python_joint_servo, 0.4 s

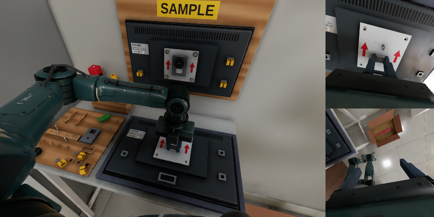R joints 106 79 -74 126 -67 114 -127, 305 -325 317, 0 0 -100, 0 -100 0, 110. L joints 78 38 -92 110 78 -84 -99, 410 128 75, 0 0 -100, 16 -99 0, 23. Torso joints 395. Base. Head 24 41. Camera 106 34 531, 69 31 -66, 41 -91 0
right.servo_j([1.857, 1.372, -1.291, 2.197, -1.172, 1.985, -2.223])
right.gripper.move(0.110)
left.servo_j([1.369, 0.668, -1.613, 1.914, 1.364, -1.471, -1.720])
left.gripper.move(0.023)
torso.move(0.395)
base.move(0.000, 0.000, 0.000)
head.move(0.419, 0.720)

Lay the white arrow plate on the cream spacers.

left.servo_j([1.368, 0.665, -1.610, 1.909, 1.373, -1.472, -1.724])
left.gripper.move(0.038)
